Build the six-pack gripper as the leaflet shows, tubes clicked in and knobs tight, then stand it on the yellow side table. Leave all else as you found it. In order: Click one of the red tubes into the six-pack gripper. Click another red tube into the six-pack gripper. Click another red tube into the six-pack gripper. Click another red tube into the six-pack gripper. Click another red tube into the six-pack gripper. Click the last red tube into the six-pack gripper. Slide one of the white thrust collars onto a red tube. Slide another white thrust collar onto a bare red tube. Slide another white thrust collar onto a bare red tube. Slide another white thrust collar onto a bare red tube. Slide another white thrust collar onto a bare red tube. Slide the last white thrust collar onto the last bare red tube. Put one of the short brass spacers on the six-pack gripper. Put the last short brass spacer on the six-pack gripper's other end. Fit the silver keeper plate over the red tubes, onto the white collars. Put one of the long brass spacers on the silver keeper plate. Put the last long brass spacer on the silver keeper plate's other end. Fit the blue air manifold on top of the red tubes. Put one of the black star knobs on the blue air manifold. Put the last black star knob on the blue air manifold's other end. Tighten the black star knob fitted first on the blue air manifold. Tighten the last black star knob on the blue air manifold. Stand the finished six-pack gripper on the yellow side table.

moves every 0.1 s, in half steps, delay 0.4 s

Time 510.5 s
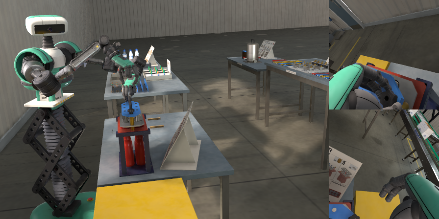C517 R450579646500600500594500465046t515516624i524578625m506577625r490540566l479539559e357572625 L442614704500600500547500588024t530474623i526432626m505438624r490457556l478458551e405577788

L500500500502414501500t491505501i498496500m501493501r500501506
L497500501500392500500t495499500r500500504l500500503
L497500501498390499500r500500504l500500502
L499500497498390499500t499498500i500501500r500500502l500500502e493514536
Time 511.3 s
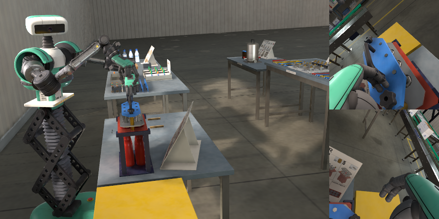C517 R450579646500600500594500465046t515516624i524578625m506577625r490540566l479539559e357571625 L442614704500600500465499594047t516484624i524422626m506423625r490460565l478460558e404578804

L501498498501380498500e505488415
L501500498503380499500
L501500498503382499500e493484392
L498498499503412499500
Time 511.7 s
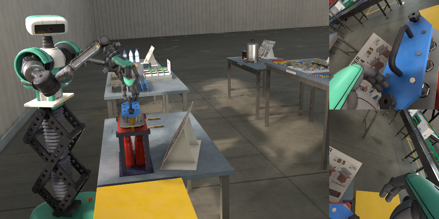C517 R450579646500600500594500465046t515516624i524578625m506577625r490540566l479539559e357571625 L442614704499600499409500541046t515484624i524423626m506423625r490460566l478461559e405580797

L499498502503456499500
hold
hold
hold
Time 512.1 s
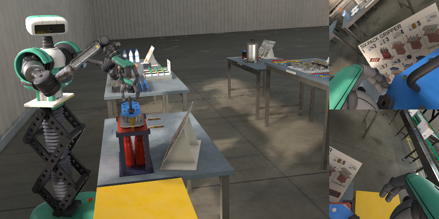C517 R450580646500600500594500465046t515516624i524578625m506577625r490540566l479539559e357572625 L442614703500600499405500468046t515484624i524423626m506423625r490460566l478461560e404577779

L497500503t500496500i500504500m500504500e503488503
L493500506t500495500i500505500m500505500e506484507
Lt500495500i500505500m500505500
Lt500496500i500506500m500505500
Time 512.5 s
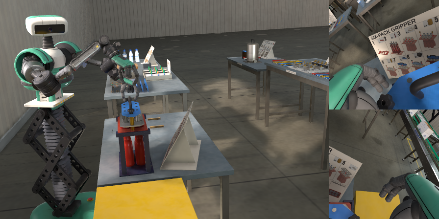C517 R450579646500600500594500465046t515516624i524578625m506577625r490540566l479539559e357572625 L442614704500600500407500463046t515484624i524423626m506422625r490460566l478461560e403577778

Lt500496500i500505500m500505500
Lt500501500i500506500m500505500
Li500506500m500505500
Li500506500m500505500
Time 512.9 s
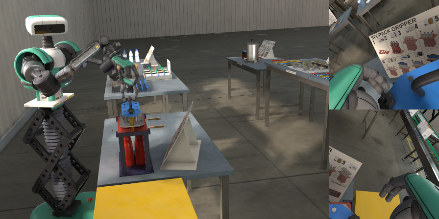C517 R450579646500600500594500465046t515516624i524578625m506577625r490540566l479539559e357572625 L441614705500600500407500463036t515479625i524429626m506428625r490460566l478461560e404575779

Li500506500m500505500
L497500501500508500500i500501500m500506500
L497500501499546502500t500491499i499505499m500504499e511488544
L496500500499590502500t502475494i498512496m499510495r500500498l501499498
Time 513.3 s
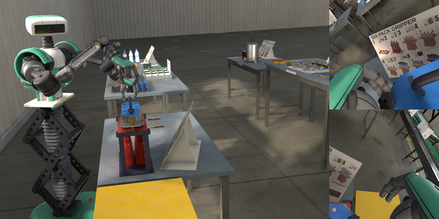C517 R450579646500600500594500465046t515516624i524578625m506577625r490540566l479539559e357572625 L441614705500600500407500463030t515480625i524436626m506434626r490460566l478461560e404575779

L496500500499616502500t503462486i497520492m499517491r500500497
L495500498498614499500i497521491l501499497
L495498496498576499500t499463484i496525489m500515492r500500497
Lt493465485i496527489m500512494r500500497l500500498
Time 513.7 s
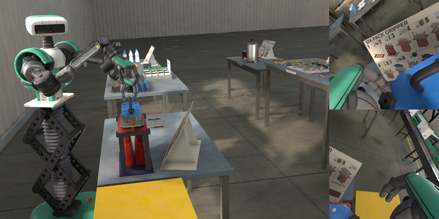C517 R450579646500600500594500465046t515516624i524578625m506577625r490540566l479539559e357572625 L441614705500600500400500491024t516476624i524437626m506438625r490460566l478461559e406574787

Lt488465485m500510494l500500498
Lt487466485i499527489r500500497l500500498
hold
L492498492499528502500t486466485i501528489m501510495r500499497l500499498
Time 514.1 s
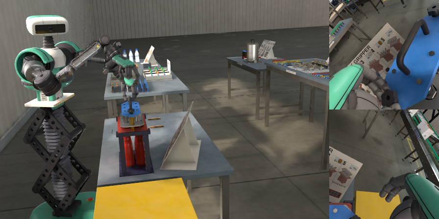C517 R450579646500600500594500465046t515516624i524578625m506577625r490540566l479539559e357572625 L442614706500600500409500543019t527473623i521434626m505443623r490460562l479460556e406575800

L494498493499572502500t485466485i504529488l500499498
L494496493500582500500t483467485r500499498l500499498
L491496490498554499500
L488496488t478467485i502526490m501504497r499499499l500499498
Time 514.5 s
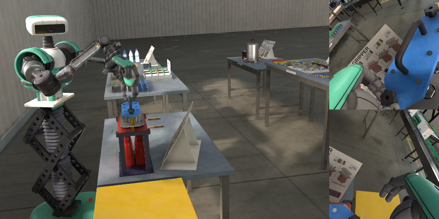C517 R450579646500600500594500465046t515516624i524578625m506577625r490540566l479539559e357572625 L442614706500600500412500547018t527472623i516435625m504443623r490460559l479460554e406575801

hold
hold
Lt485473490i501522492m500502498r500499499
Lt495491498i501507498m500501499r501500500
